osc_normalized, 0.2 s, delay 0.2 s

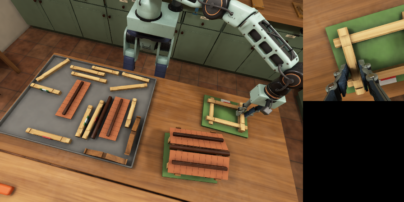R 437 577 50, 0 1 -100, -2 -100 -1, 26. Base. Camera 847 174 671, -49 -5 -87, -23 97 8

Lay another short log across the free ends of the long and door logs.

[0.000, 0.000, 0.140, 0.016, -0.021, 0.000, 0.62, 0.000, 0.000, 0.000]
